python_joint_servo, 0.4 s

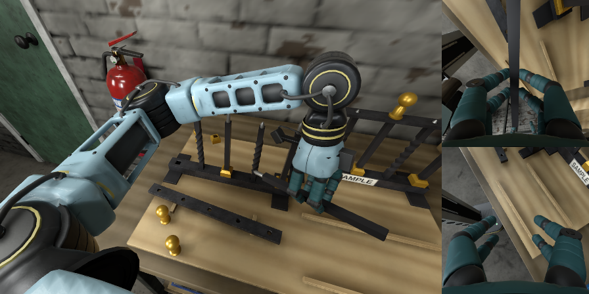R joints 6 142 -26 126 -3 50 169, 358 -286 194, 12 56 -82, 98 -21 0, 59, tips 18 -38 131, 19 37 131, -19 38 131, -19 -38 131. L joints 87 28 -70 106 -79 97 66, 394 13 217, -9 -23 -97, 97 -24 -3, 8, tips 18 10 130, 19 -13 131, -19 -13 131, -19 11 130. Torso joints 760. Base. Head 34 44. Camera 122 44 551, 60 40 -69, 55 -83 0
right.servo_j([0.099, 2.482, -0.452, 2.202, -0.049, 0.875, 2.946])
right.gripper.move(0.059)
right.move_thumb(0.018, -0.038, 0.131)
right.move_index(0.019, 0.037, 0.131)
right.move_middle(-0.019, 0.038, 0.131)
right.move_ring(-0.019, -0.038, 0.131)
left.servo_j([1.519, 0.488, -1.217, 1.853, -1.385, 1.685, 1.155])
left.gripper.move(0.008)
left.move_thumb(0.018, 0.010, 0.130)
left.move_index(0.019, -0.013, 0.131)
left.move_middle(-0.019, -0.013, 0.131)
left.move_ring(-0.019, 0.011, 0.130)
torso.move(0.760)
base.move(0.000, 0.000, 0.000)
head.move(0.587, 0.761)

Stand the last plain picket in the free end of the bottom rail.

right.servo_j([0.099, 2.483, -0.452, 2.203, -0.050, 0.874, 2.946])
right.move_thumb(0.019, -0.038, 0.131)
right.move_index(0.019, 0.038, 0.131)
left.servo_j([1.520, 0.878, -0.971, 1.987, -1.094, 1.602, 1.693])
left.gripper.move(0.000)
left.move_thumb(0.018, -0.014, 0.115)
left.move_index(0.019, 0.024, 0.105)
left.move_middle(-0.019, 0.024, 0.105)
left.move_ring(-0.019, -0.024, 0.105)
